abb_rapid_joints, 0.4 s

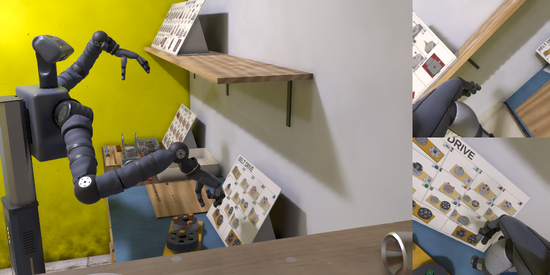R joints -25 52 46 103 50 -73 13, 381 -625 989, 0 0 -100, 88 -48 0, 29, tips 15 25 124, 24 69 125, 6 68 125, -10 40 66, -21 39 60. L joints 110 37 -60 113 80 -92 48, 470 71 1373, 25 -6 -97, -85 46 -24, 96, tips 15 12 123, 21 -106 124, 4 -106 125, -13 -107 122, -28 -104 102. Torso joints 770. Camera -460 -1789 1609, 56 79 -26, 81 -58 -1
T_ROB_R: MoveAbsJ [-25.4,52.3,45.6,103.3,50.2,-73.5,13.2], vmax, fine, tool0;
T_ROB_R: g_MoveTo 28.7;
T_ROB_R: Set_thumb [14.6,25.1,124.2];
T_ROB_R: Set_index [23.6,69.1,125.4];
T_ROB_R: Set_middle [6.1,68.5,125.0];
T_ROB_R: Set_ring [-10.1,40.4,66.2];
T_ROB_R: Set_little [-21.0,39.0,59.6];
T_ROB_L: MoveAbsJ [110.2,36.5,-59.8,112.8,80.1,-91.9,47.9], vmax, fine, tool0;
T_ROB_L: g_MoveTo 96.0;
T_ROB_L: Set_thumb [15.1,12.0,123.1];
T_ROB_L: Set_index [21.1,-105.7,124.2];
T_ROB_L: Set_middle [4.0,-106.3,125.3];
T_ROB_L: Set_ring [-12.5,-106.9,121.6];
T_ROB_L: Set_little [-28.2,-104.4,102.2];
Set_torso [769.8];

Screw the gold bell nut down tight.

Stop;
